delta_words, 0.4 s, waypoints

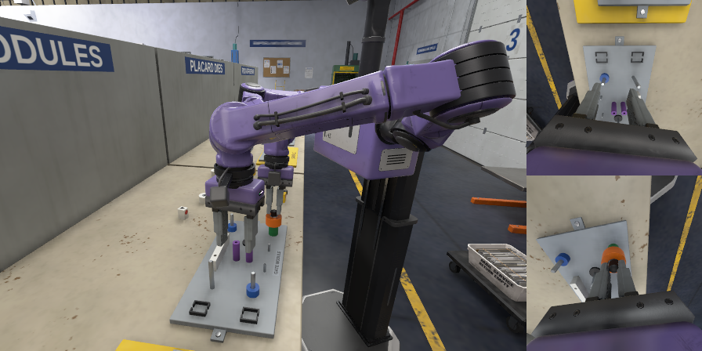R 37 353 674, -2 99 -15, 99 0 -15, 17. L -46 293 431, 0 100 0, -94 0 33, 48. Base. Camera 1307, 1 35 94, 100 -2 0

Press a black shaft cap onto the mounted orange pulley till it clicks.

R up 1 tipaway 0 open 14 L right 0
